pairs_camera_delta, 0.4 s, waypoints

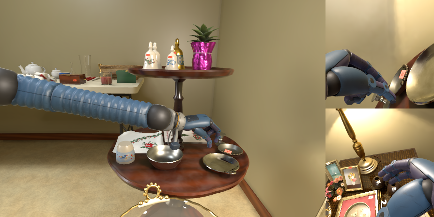R 18 125 -138, 7 34 94, 97 21 -15, 116, tips 15 -27 139, 23 111 142, 6 111 142, -11 111 137. L 180 126 673, 52 68 51, -83 55 11, 3, tips 17 -29 144, 15 -59 142, 6 -35 81, -9 -32 71. Camera 344, 1 -97 -25

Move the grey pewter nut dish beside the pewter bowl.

R: position x=+0 y=+0 z=+0 rotation rx=+0.0 ry=-0.1 rz=+0.0 | L: position x=+33 y=+18 z=+16 grip=-1 thumb thumb_x=-2 thumb_y=+5 thumb_z=-2 index index_x=+0 index_y=+0 index_z=+0 middle middle_x=+0 middle_y=+0 middle_z=+0 ring ring_x=+0 ring_y=+0 ring_z=+0
